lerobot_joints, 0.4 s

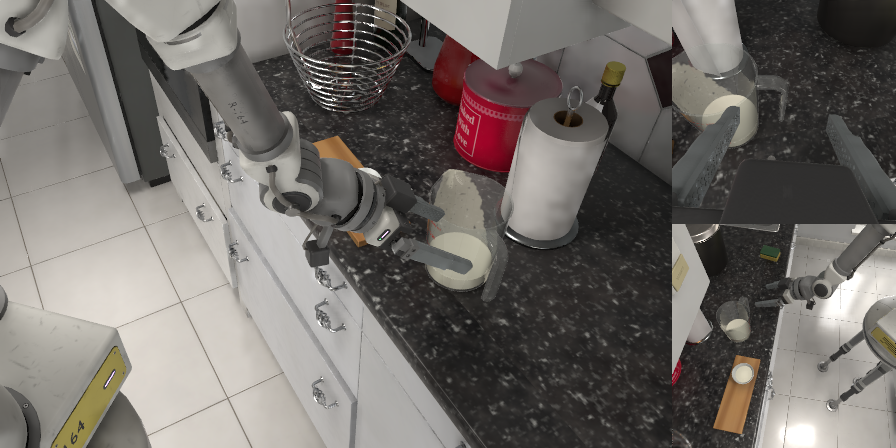R joints -52 32 3 126 35 -34 -15, 406 412 1086, 68 42 -60, 51 -86 -3, 80. Torso joints 429. Camera 415 -150 1649, -19 68 -71, 96 27 1
{"j1.pos": -52.1, "j2.pos": 31.8, "j3.pos": 2.6, "j4.pos": 125.8, "j5.pos": 34.8, "j6.pos": -33.8, "j7.pos": -15.1, "grip.pos": 99, "t1.pos": 429.5}

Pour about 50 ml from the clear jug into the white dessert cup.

{"done": true}
